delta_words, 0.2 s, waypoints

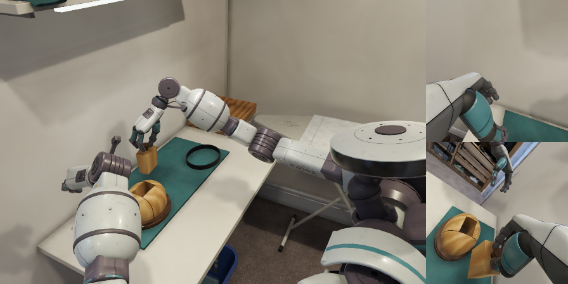R -274 689 1119, -16 97 16, -71 0 -71, 19, tips 21 38 153, 30 78 155, 6 76 153. L -391 656 825, -4 79 61, 100 0 6, 70, tips 21 -13 153, 30 -103 154, 6 -103 155. Base. Camera 936, 0 52 86, 100 1 0

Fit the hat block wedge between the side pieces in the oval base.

R right 1 up 26 near 45 cw 1 close 15t502514496i499488496m500498499 L right 0 open 1t500501500i500500500m500499500 B500500500
